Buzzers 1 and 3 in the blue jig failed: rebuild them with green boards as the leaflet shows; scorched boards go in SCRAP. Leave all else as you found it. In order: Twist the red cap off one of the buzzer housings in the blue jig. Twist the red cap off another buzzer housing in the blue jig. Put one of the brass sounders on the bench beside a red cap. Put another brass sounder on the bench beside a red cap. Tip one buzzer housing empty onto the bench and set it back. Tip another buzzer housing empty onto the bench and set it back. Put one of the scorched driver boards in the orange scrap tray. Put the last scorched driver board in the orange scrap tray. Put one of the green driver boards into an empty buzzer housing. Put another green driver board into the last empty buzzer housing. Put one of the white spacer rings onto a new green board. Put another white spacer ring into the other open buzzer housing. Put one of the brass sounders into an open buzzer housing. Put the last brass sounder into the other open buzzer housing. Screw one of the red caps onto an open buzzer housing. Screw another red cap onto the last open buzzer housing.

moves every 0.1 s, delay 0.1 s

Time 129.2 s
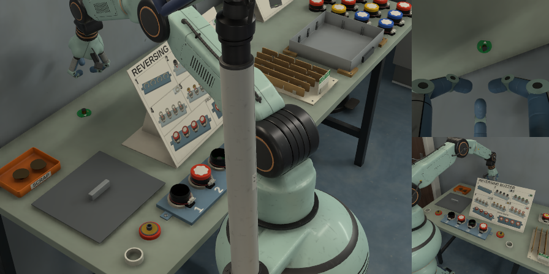C538 R411763652480594527402480500027t500479632i518511633m481511632e479674575

R494539503501502502500
R498534501
R500525500
R500519501
R500510500
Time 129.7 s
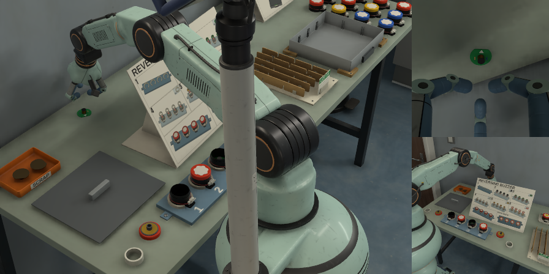C538 R408782654478593530403476502027t500479632i518511633m481511632e476687577

hold
R500500500
R500501500500501500500
hold
R500500500
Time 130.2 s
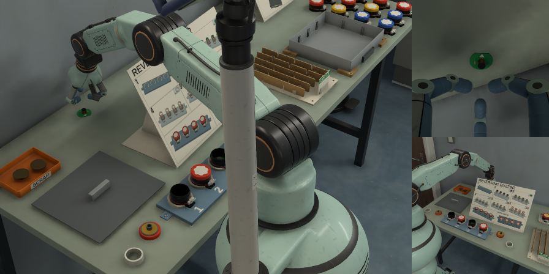C538 R408785654478593530403476503027t500479632i518511633m481511632e475689577

R500501500
R500509496498502500500
R500517493496504499500
R499520494497503499500
R499519496498502500500
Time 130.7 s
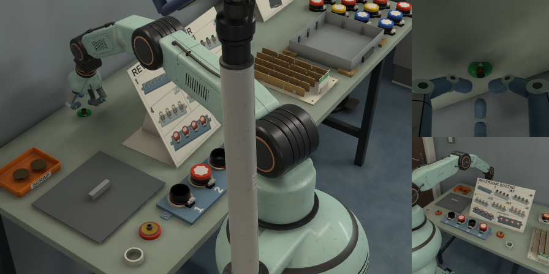C538 R408790652480594528403477507027t500479632i518511633m481511632e475692578

R500515497499501500500
R500511499
R500505500
hold
hold
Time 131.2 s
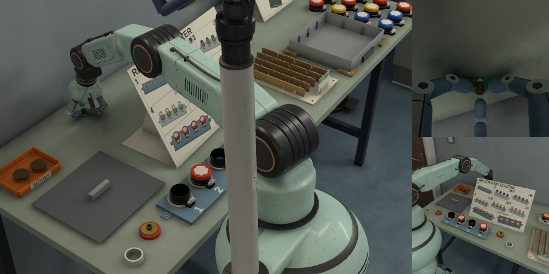C538 R408796651481594527403478509027t500479632i518511633m481511632e474697578

hold
R500502500t500506500i496497500m504498500
R499504500
Ri496497500m504498500
R501501498499500500500t500501499i497499498m502498498
R507499490496500497500t500505497i491495494m509495495
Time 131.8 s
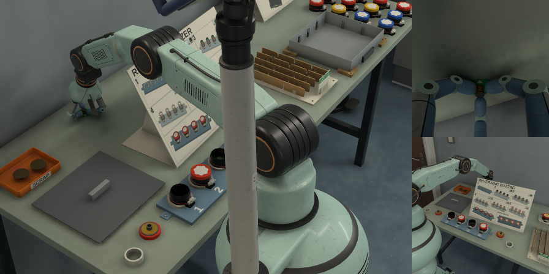C538 R408797651481594527403478509018t500484632i515508633m485509632e474698578

R513499482492500494500t500501499i497498498m503498498
R517499476489500492500t500504498i493496496m507496496
R518500475488500492500t500504498
R517500477489500492500t500505498i493497497m506496497
R516500479490500492500t500504498i495498498m505497498
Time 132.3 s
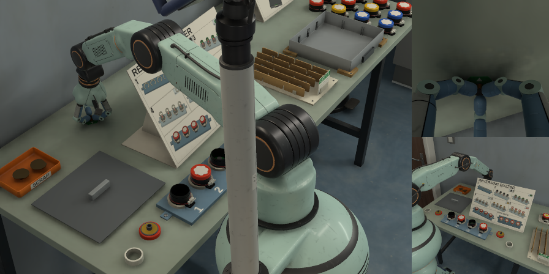C538 R415797641490599513401489511010t500486631i510505630m489506630e474693577

R512500483492500494500t500503499i497499499m504498499
R509501487494500496500t500501499i498499499m502499499
R505501493496500498500i499500500m501500500
Rt500499500i500501500
Ri501501500m500501501
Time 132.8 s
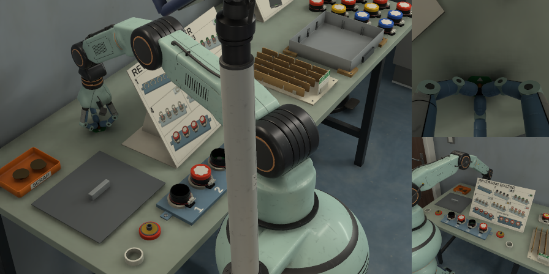C538 R421796633499600500401499512009t500487631i510506631m489506631e474691577

Rm499501501
Rm500500501
R500502500t500501500i498498499m502498499
hold
R500502500t500502499i497498499m503498498
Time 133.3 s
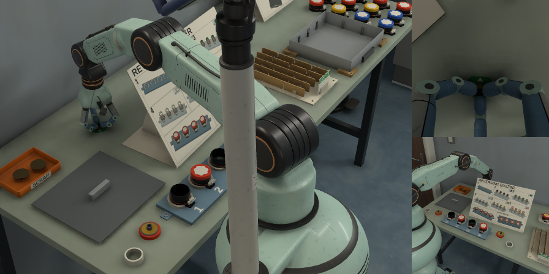C538 R421797633500600500401500512011t500486631i510506631m489507631e474692577

hold
hold
R500486500t500502500
R500470499500498499500
R498458493500493500500m503498498
R494456485500489500500t500504498i496498498m504497498
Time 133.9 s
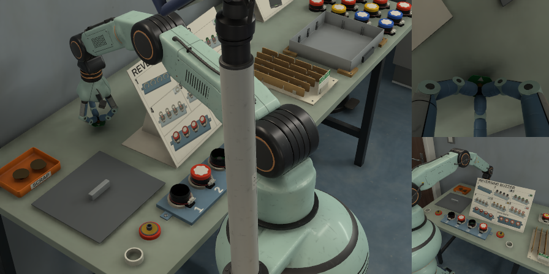C538 R421788632500600500400500509009t500487632i510506631m489506631e475687577

R489461473500486499500i495497497m505497497
R485472462500485499500t500505497m506497497
R482483455500484500500t500505497i494496496m507497496
R481492453500483500500t500506496m508496495
R482496454499484499500i493495495
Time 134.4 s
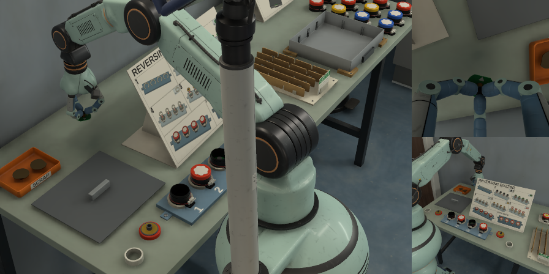C538 R414773614500600501402500481009t500487632i509506632m489506631e473668566

R483497457499487499500
R485498463500490500500
R487498468500492500500
R491498476499495500500
R493499483499497500500
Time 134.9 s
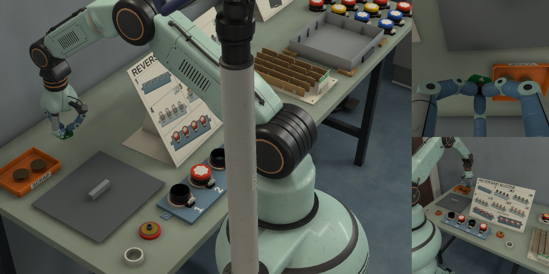C538 R406771593500600501408501461008t500487632i509506632m489506631e469662555

R496500491
R499500497
hold
hold
B499500500
B491502500
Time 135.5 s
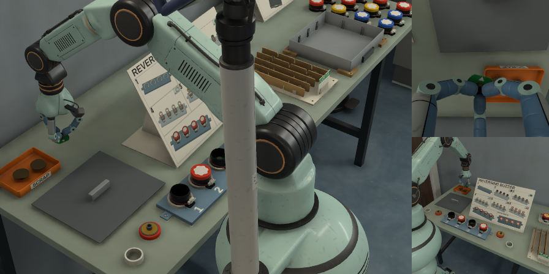C538 R405771590500600500409500460008t500487632i509506632m489506631e468661552

B476506499
B461510498
B454512498
B455512499
B464510499
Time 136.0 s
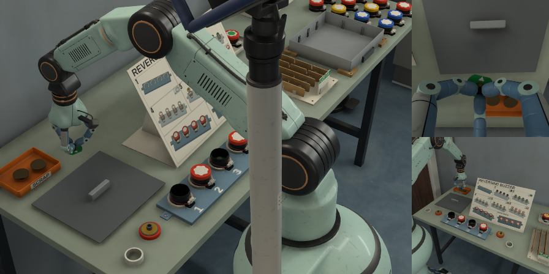C538 R419770574500600500408500460008t500487632i509506632m489506631e481661537

B480505499
hold
R498503503
hold
hold
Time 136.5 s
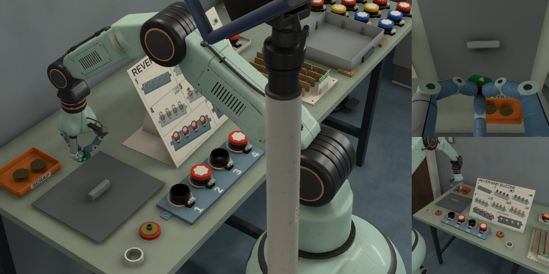C538 R421771572500600500408500460008t500487632i509506632m489506631e485661533

hold
hold
Ri494494495m509497494
hold
hold
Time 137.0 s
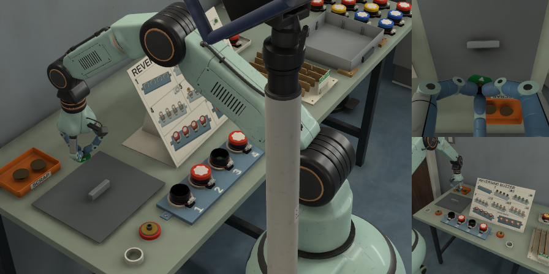C538 R421771571500600500408500460008t500487632i509506632m489506631e485661533

R515500496
R530500492
R541499490
R548499488
R550500487500499500500
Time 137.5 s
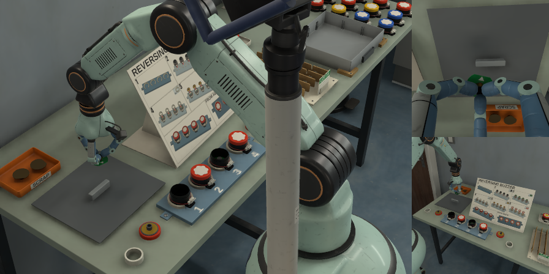C538 R435771568500600500408500460008t500487632i510505632m489506631e490653532

R552500488
R550500488
R551500487499500499500
R550500487499499499500
R549500488
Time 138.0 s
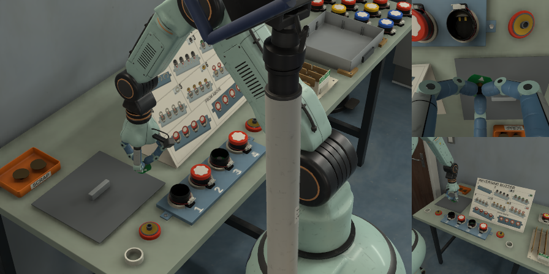C538 R466771561499600500409500459008t500487632i510505632m489506631e506637529

R547504488
R541509489
R526518494
R512525498
R504524499
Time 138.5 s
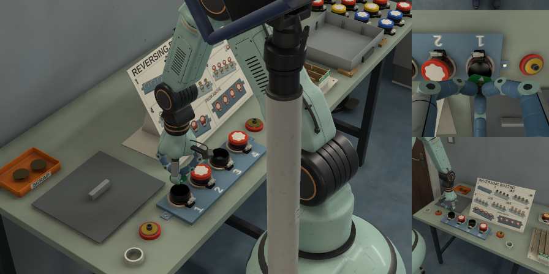C538 R484777557500600500409500459008t500487632i510505632m490506631e511634530

R501518499
R500509500
R500503500
hold
hold
R499500500500494500500i493495494m508496495
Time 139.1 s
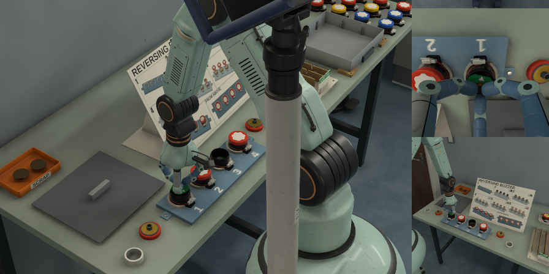C538 R484783556500600500409500459008t500487632i510505632m489506631e507639534

R499500499500485500500
R499499499497482497500
R499497500493485492500
R498498502491490488500
R498501502490496486500
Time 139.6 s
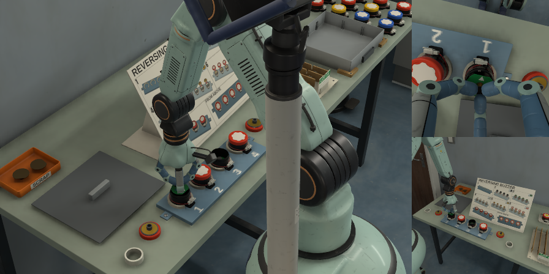C538 R484782556506600496420502440008t500487632i510505632m489506632e506640534

R498503502492499488500
R499504501
R499503501
R498501501501501501500
R498501501503500505500
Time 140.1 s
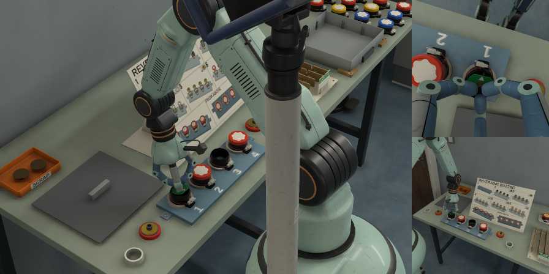C538 R484784556521597486424507436008t500487632i510505632m489506632e501646537

R500503499506500510500
R503504497508500513500
R504504497509500513500
R503504498507500510500
R501505499503500505500
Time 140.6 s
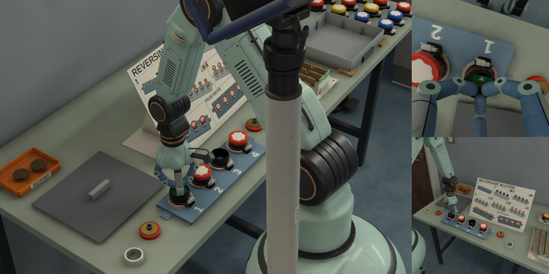C538 R484785556504600497423501437008t500487632i510505632m490506632e505642536

R500505500
hold
hold
Ri492496495m508496494
hold
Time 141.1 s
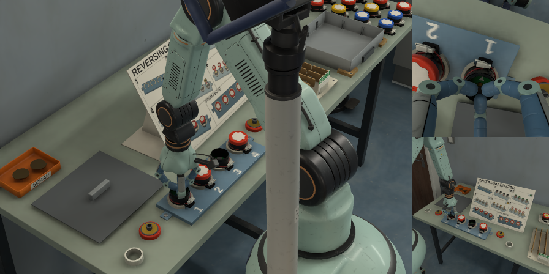C538 R484787556500600500423500437008t500487632i510505632m490506632e505642536

hold
Rt500503498i496498497m504497497
Rt500501500i499500500m501500500
Rt500498500i502501500m498501500
Rt500496500i504502500m496502500
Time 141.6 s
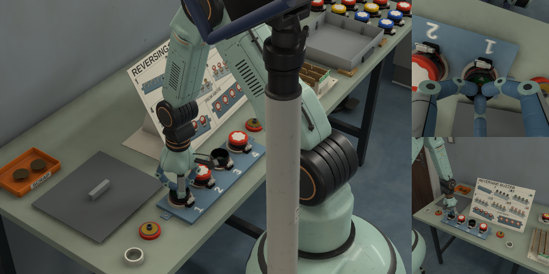C538 R484787556500600500423500437008t500487632i510505632m489506632e505642536

Rt500495500i505503500m496503500
Ri505503500m496502500
hold
Ri502501501m499501501
hold
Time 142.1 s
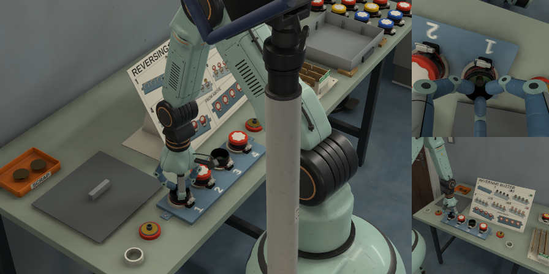C538 R484787556500600500423500437020t500482632i515509632m485509632e505642536

hold
R499495501500501500500
R496484503500502500500
R493479506501506500500
R489484509501512500500
R486488511500515500500
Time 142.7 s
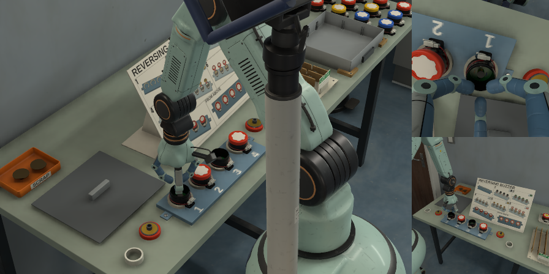C538 R482782558500600500420500440021t500482632i516509633m484509633e507638533

R485490512500515500500
R488493509500512500500
R495497504
R499499501
hold
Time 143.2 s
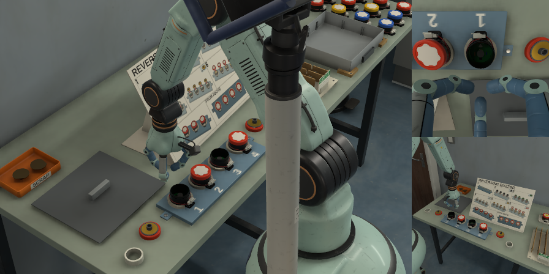C538 R476777562500600500409500459021t500482632i516509633m485509633e507638533

hold
R497492492t500489501i509505500m491505500
R494486481t500486502i511507500m488507500
R489491467
R484501455t500495500m494503500
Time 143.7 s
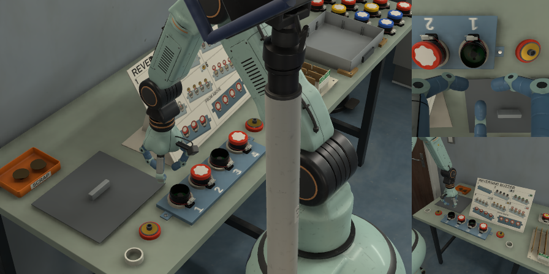C538 R474773557500600500409500459041t500471634i524514633m476514633e508635529

R482505451
R481505449t500500499
R482505450
R483505450
R483505451
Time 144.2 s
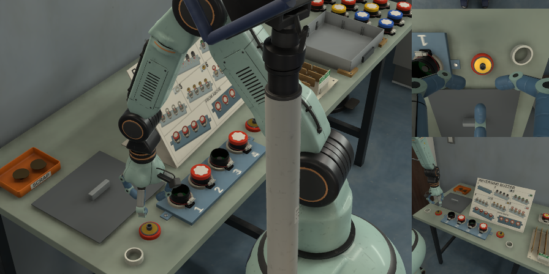C538 R465776530500600501409501459048t500468633i527516633m472516633e501634517

R484505455
R487510465
R490515474
R494517485
R498516494
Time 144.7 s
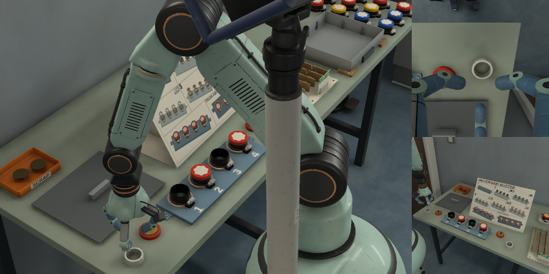C538 R458781510500600501409501459048t500468633i527516633m472516633e493637506

R500510499
hold
hold
hold
R502509501
R503518501
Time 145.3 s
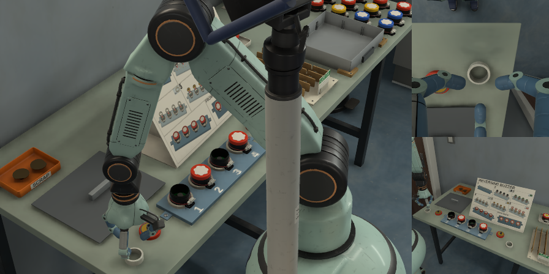C538 R458785509500600500409500459048t500468633i527516633m472516633e490640506

R502520500
R501517500
R501514500
R501510500
R500505500499500501500
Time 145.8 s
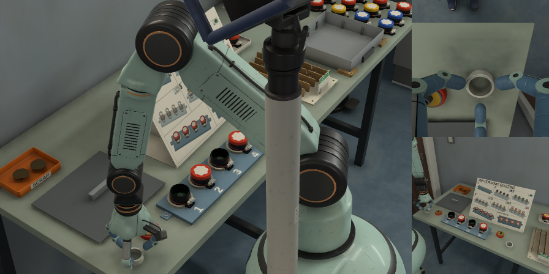C538 R459794509500600500409500459048t500468633i527516633m472516633e484647507

hold
R500500500500500500500
hold
R500500500
Rt500505500i496497500m505497500
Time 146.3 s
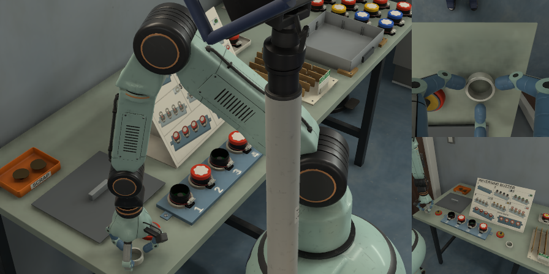C538 R459795509500600500409500459048t500468633i527516633m472516633e483648508

R500501500t500510500m508495500
Ri495497500m505497500
R500501500t500502500i495497500
Rt500501498i496498498m504498497
Rt500503497i495497496m506496496
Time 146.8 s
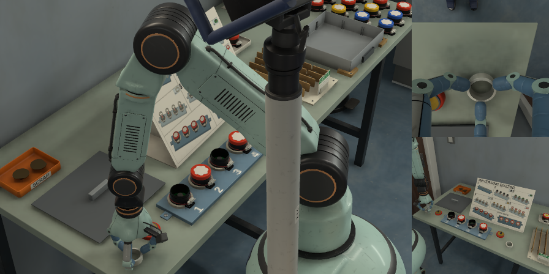C538 R459795509500600500409500459038t500475633i524514633m477514634e483648508

Rt500503498i495497497m506497497
hold
Rt500504498
R500499500i493497497m507496497
R500487500t500505498i493496497
R501473502i492496496m509495495
R506464509t500506497i491495496
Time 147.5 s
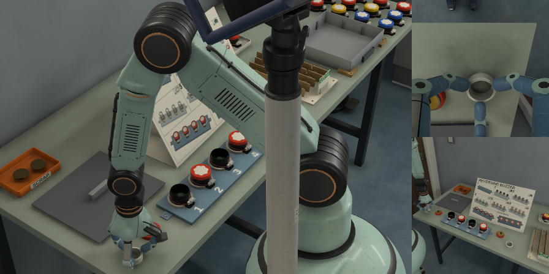C538 R459793509500600500409500459037t500474632i523514632m477513633e485647508

R511463519
R516473530
R521487538
R523495543
R524498545
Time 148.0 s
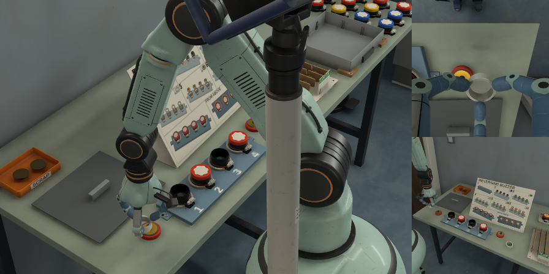C538 R467778524499600499409499459037t500474633i523514633m477513633e501634515

R524500544501500499500
R524500544
R522500541
R520501537
R517504531
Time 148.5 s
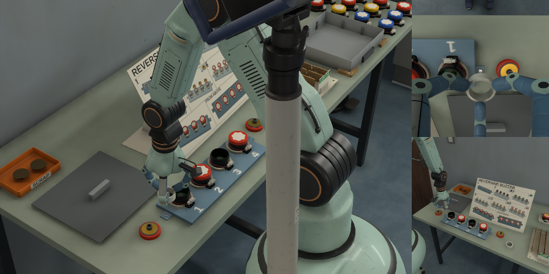C538 R478777545500600499409499459037t500474633i523514633m477513633e507634525

R513506525
R507510515
R503512505
R501508501
hold
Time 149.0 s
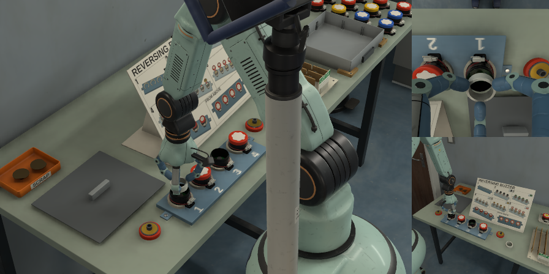C538 R484781556500600500409500459037t500474633i523514633m477513633e508638533

hold
hold
R499501500499500499500
R499501500496500494500
R499501501492500489500
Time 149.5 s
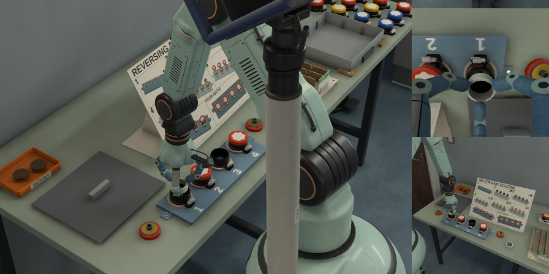C538 R484782556502600499409501459037t500474633i523514633m477513633e507638534

R498502502491500486500
R498504502491500486500
R499504502494500492500
R499503501
R499502501
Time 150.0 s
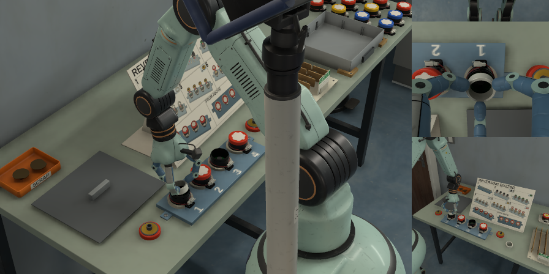C538 R483784557521597485410513458037t500474633i523513633m477513633e501646538

R498501501502500502500
R499502500505500507500
R502503498508500511500
R503504497509500513500
R503504498509500513500
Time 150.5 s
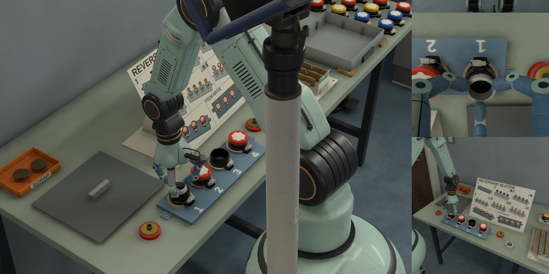C538 R483785557510599494409506459037t500474633i523513633m477513633e503644537

R502504499506500508500
R501503499
R499502500t500505498i493496496m509497496
hold
Rt500506497i492496495m509496495
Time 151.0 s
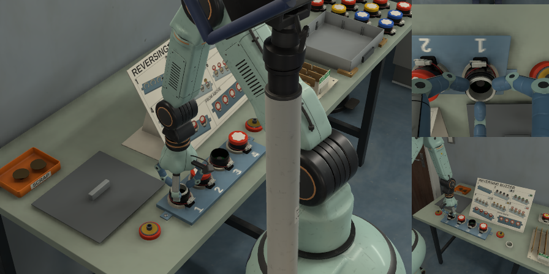C538 R484787557500600500409500459037t500474633i524513633m477513633e505641536

Ri491496495
Rt500505498i493497497m507497497
Rt500502499i498499499m503499499
R499500500t500499500i501501500m499501500
Rt500496500i503502500m497502500
Rt500495500i504503500m495503500
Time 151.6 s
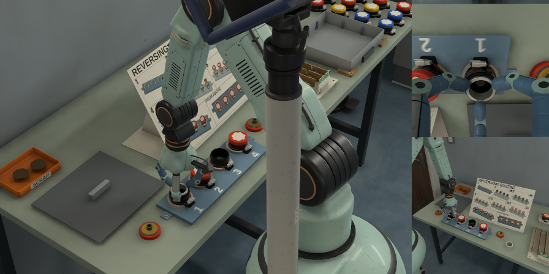C538 R484787557500600500409500459038t500473633i524513633m477513633e505641536

Rt500496500i503502500
hold
hold
hold
hold
R501485501
